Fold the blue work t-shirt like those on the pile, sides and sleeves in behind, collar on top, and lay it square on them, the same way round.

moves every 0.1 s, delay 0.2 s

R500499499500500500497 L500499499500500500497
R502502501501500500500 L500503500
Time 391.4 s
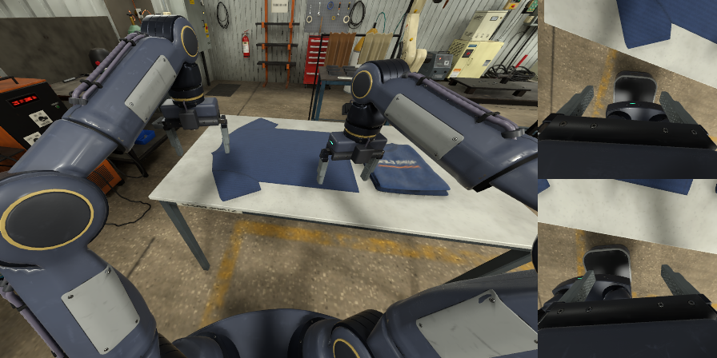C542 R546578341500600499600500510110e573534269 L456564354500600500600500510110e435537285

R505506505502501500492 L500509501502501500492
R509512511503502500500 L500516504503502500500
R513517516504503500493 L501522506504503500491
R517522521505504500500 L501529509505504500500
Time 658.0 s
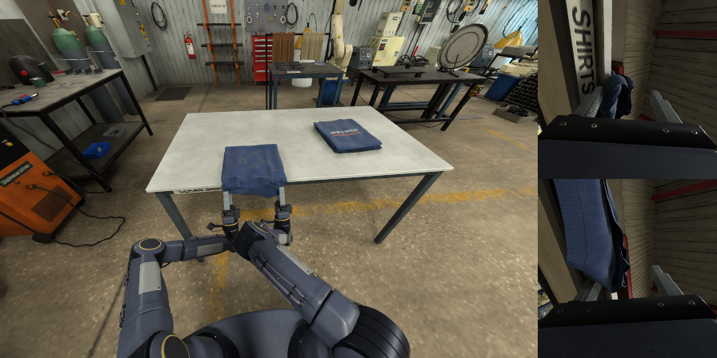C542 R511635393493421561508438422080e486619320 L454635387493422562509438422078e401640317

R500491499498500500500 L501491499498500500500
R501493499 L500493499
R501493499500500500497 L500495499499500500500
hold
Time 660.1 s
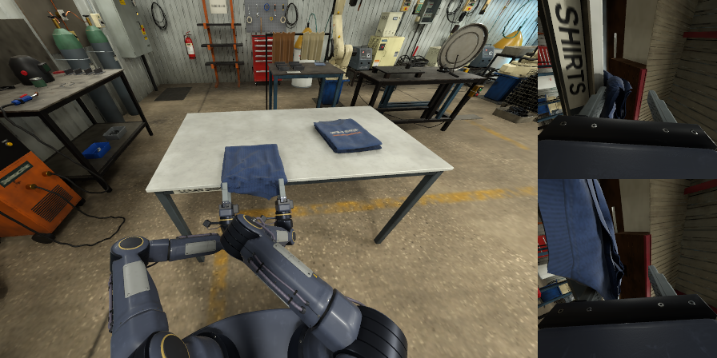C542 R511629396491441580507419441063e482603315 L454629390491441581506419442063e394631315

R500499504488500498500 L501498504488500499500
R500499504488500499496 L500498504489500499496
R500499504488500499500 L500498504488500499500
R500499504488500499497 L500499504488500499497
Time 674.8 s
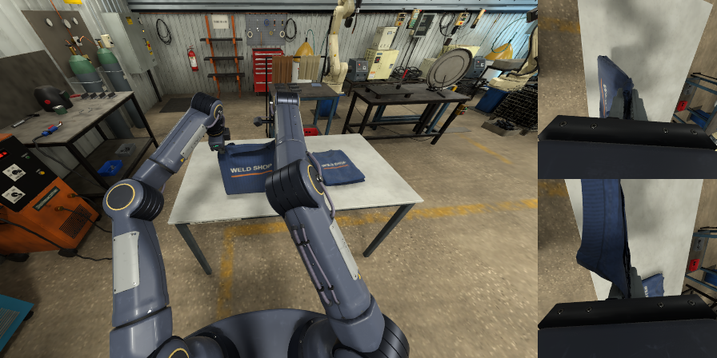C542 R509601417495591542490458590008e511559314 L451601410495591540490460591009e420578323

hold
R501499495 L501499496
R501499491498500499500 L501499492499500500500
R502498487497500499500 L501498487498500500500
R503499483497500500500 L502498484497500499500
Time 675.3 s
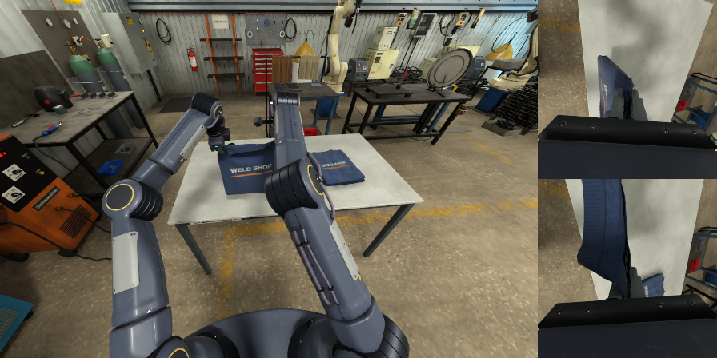C542 R509601416496591541490458590008e511558314 L451601409495591540491460591009e419578322

R503500478496500500500 L503499480496500499500
R502499476496500499500 L503499476496500499500
R503499473495500499500 L503500473496500500500
R503500471495500500500 L503500473495500500500
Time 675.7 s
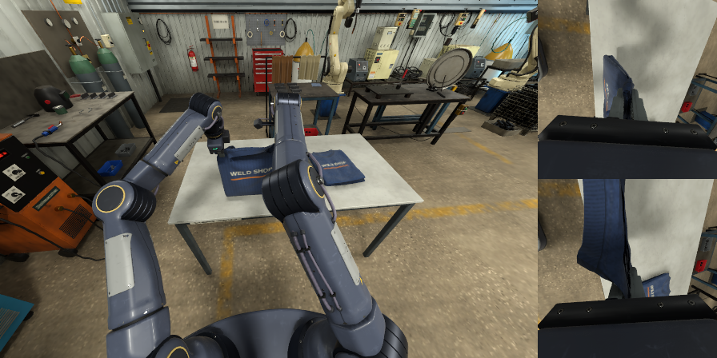C542 R510601408496593536490464593008e509554308 L452601401496593536490464593009e414577320

R504500471495500500500 L504499472495500499500
R504500471495500499500 L504499472495500499500
R504500471495500499500 L504500471495500499500
R504500471495500499500 L504500472495500499500e491489488
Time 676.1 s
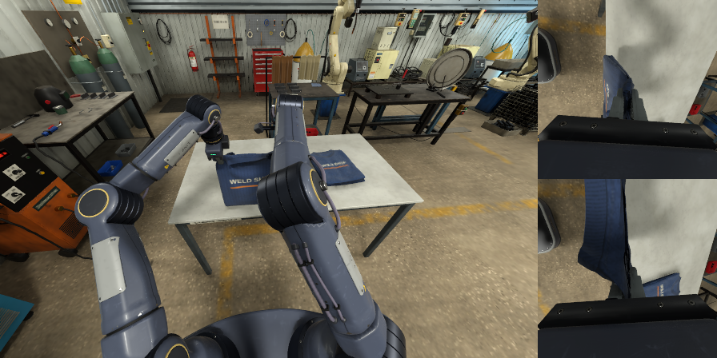C542 R511601398497595530490469595008e508551302 L453601391497595531490469595009e410576318

R504500471494500499500 L504500471495500500500e492484485
R504500471495500500500e493498485 L503500471495500500500e493484484
R504501471496500500500 L504500471495500499500
R503501471495500499500 L503500472496500499500
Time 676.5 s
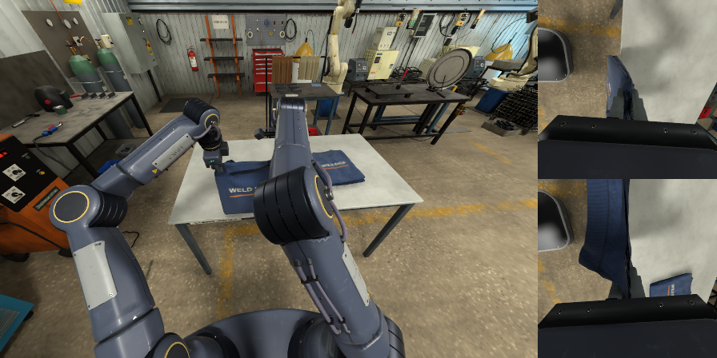C542 R512602384497597523489477597008e506546292 L455602378497597523490476597009e405570311

R504500471495500499500 L504500472496500499500e493491488
R504500471496500499500 L504501471495500500500e495487485
R504500472496500500500 L504500471495500500500e495489486
R504501472495500500500 L504500471495500500500
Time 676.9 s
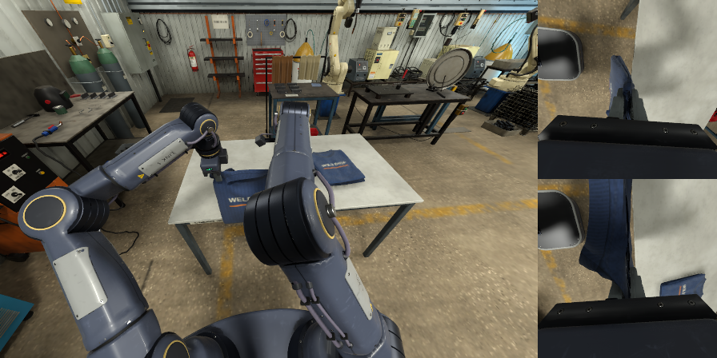C542 R513602373498598517489483598008e505543284 L456602367498598518489482598009e402566305

R504502472495500499500e505492484 L503501473496500499500
R504501471496500499500e507492482 L503502472496500499500
R504501471496500500500 L504501471496500500500
R504501471496500500500 L504501471496500500500
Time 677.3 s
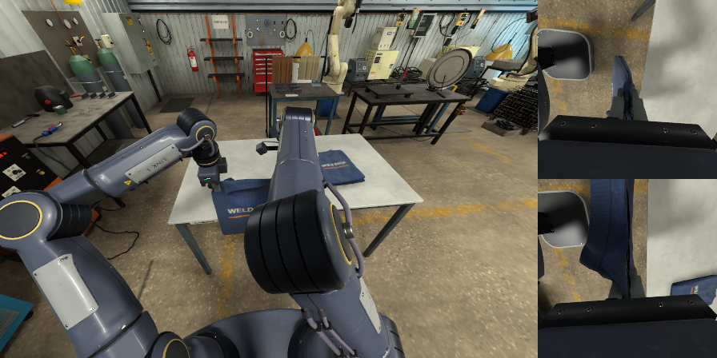C542 R515603362499599512489488599008e506541278 L457603356499599513489487599009e400563301

R504501473496500499500 L504501472496500500500
R503502473497500499500 L504501472496500500500
R504502472497500500500 L504501472497500500500
R504501472497500500500 L504501472498500499500
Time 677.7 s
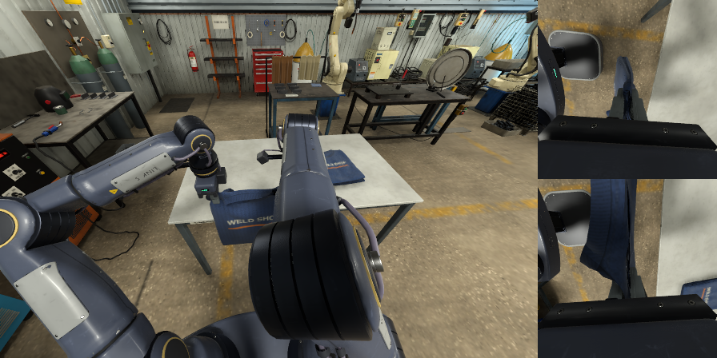C542 R516604350500600507489493599008e508538268 L458604343499600507489493599009e397560295

R504501472 L504502472498500499500e493498489
R504502472498500499500 L503502472497500500500
R504502472498500499500e508497478 L503501473
R504501472498500500500e515495478 L504501472498500500500
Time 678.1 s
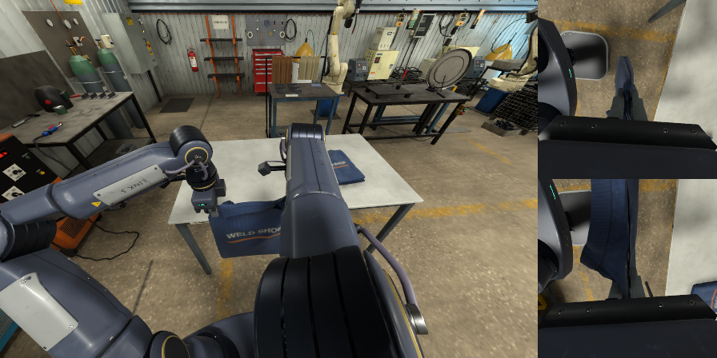C542 R517605338500600504489496599008e510537258 L459605332500600504489496599009e394559289

R504501473498500500500e521493479 L504501472498500500500
R504502472498500500500e524494479 L504501473498500500500
R504501474498500500500e517497480 L504501475
R504501476e509501481 L503502476498500499500
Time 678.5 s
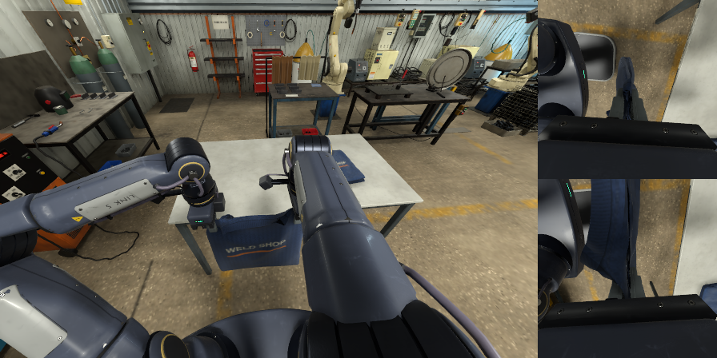C542 R518606327500600502489498599008e518535248 L461606321500600502489498599009e392557284

R503501479e505502483 L502501479
R502501483499500499500e503503485 L502500483
R502500487e502502490 L503500487
R502500491 L502500491
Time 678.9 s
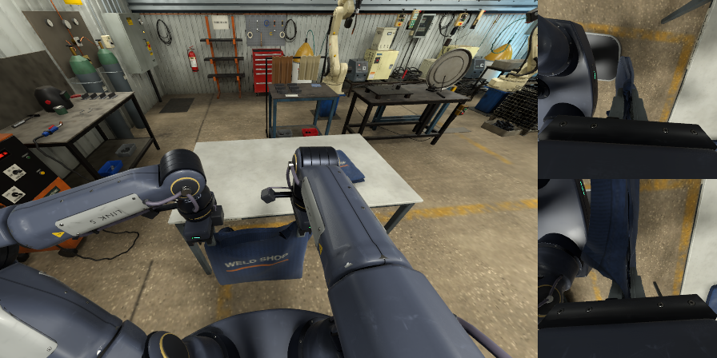C542 R519606319500600501489499599008e521535242 L461606313500600500489500599009e391556280

R501500495 L501500495
R501500498
hold
hold
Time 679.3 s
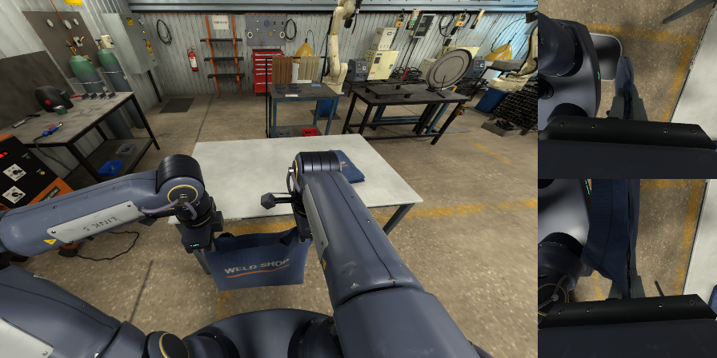C542 R519607316500600500489500599008e521536239 L462607310500600500489500599009e391556279

hold
L501499499
L502499499
hold
